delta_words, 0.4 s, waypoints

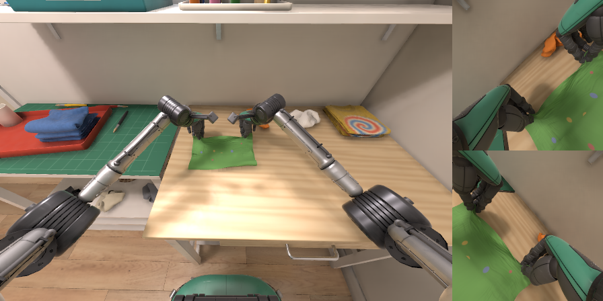R 75 408 473, 0 100 7, -30 -6 95, 0, tips 15 40 123, 20 48 125, 5 48 125, -13 47 121, -28 49 109. L -106 408 466, 0 100 6, -18 6 -98, 0, tips 13 -40 125, 22 -50 126, 1 -50 126, -13 -47 122, -28 -49 109. Base. Head 0 36. Camera 457, 0 73 68, 100 0 0

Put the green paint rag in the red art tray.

R up 5 near 1 tipaway 0t504528486i499484493m500492496r500501500l500500500 L up 5 near 1 tipaway 0t507467484i497520491m503511494r500500500l500500500 B500500500
